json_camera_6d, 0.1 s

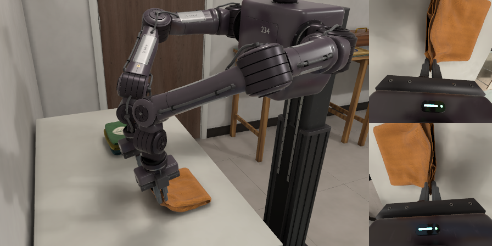R -125 149 1074, 17 89 42, -90 32 -30, 6. L -64 210 953, 10 81 57, 90 -33 30, 7. Base. Camera 685, 1 -90 -44
{"right": {"position": [-0.125, 0.149, 1.074], "rotation": [0.401, 0.325, -0.856, -0.899, 0.318, -0.301], "gripper": 0.006}, "left": {"position": [-0.064, 0.210, 0.953], "rotation": [-0.434, -0.484, 0.760, 0.895, -0.326, 0.304], "gripper": 0.007}, "base": [0.000, 0.000, 0.000]}

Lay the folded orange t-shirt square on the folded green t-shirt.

{"right": {"position": [-0.120, 0.129, 1.066], "rotation": [0.403, 0.318, -0.858, -0.901, 0.304, -0.310], "gripper": 0.008}, "left": {"position": [-0.059, 0.189, 0.946], "rotation": [-0.432, -0.490, 0.757, 0.898, -0.308, 0.314], "gripper": 0.007}, "base": [0.000, 0.000, 0.000]}
